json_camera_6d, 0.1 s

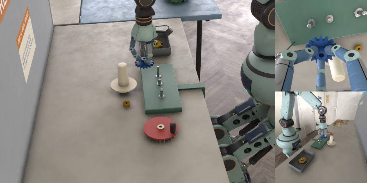R 27 -125 1703, 3 81 58, -62 47 -62, 17, tips 0 -15 146, 14 8 146, -16 9 146. Base. Camera 1004, -5 -81 -58
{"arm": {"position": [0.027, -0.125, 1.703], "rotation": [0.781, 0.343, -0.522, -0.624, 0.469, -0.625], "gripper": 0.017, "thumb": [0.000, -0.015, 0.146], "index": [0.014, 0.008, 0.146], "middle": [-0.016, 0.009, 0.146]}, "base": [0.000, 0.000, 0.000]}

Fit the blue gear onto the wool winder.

{"arm": {"position": [0.061, -0.110, 1.690], "rotation": [0.781, 0.337, -0.526, -0.623, 0.472, -0.623], "gripper": 0.002, "thumb": [0.000, -0.003, 0.140], "index": [-0.002, -0.001, 0.137], "middle": [0.001, -0.001, 0.137]}, "base": [0.000, 0.000, 0.000]}
